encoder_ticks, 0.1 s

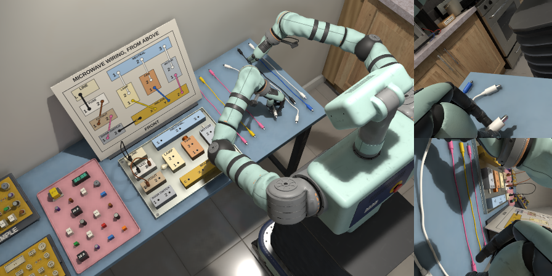R joints 71 44 -47 77 115 -70 -58, 623 -96 100, 49 11 -87, -23 97 0, 8, tips 13 25 105, 13 54 105, 6 36 62. L joints 68 19 -49 80 128 -107 -17, 417 -46 33, -16 9 -98, 49 87 0, 2, tips 14 -28 105, 13 -48 105, 5 -37 56. Torso joints 231. Base. Camera -118 554 1289, 42 -23 -88, -58 -81 -6
2852,2550,1511,2921,3352,1252,1386,8,13,25,105,13,54,105,6,36,62,2819,2267,1490,2955,3499,827,1859,2,14,-28,105,13,-48,105,5,-37,56,231,0,0,2048

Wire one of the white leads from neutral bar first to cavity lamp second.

2838,2497,1529,2802,3403,1210,1249,9,13,24,105,13,54,105,6,36,62,2819,2267,1490,2955,3500,827,1859,1,15,-35,103,14,-43,104,5,-37,56,231,0,0,2048
